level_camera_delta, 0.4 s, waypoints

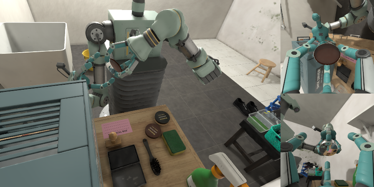R -122 313 462, 76 -64 12, 31 20 -93, 119, tips 0 -67 147, 58 34 147, -58 34 147. L -60 302 458, -71 69 -12, 38 53 76, 61, tips 0 39 146, 34 -21 146, -32 -20 146. Camera 562, 7 68 73, 99 -11 0

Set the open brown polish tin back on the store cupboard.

R485513498500500501501t500500500i500500500m500500500 L563572476498513462485t500460480i453529467m547528467
